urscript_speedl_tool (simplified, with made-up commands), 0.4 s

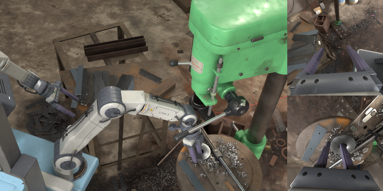R 237 1370 893, 26 96 -9, 55 -7 83, 32. L -298 1389 1166, 68 73 1, -5 6 -100, 80. Camera 2160, 1 75 67, 100 -1 0

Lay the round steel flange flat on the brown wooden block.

right: speedl(in_tool([-0.002, 0.001, -0.030, -0.02, -0.04, -0.03]), a=5)
right: rq_move(207)
left: speedl(in_tool([0.000, 0.000, 0.000, 0.00, 0.00, 0.00]), a=5)
left: rq_move(0)
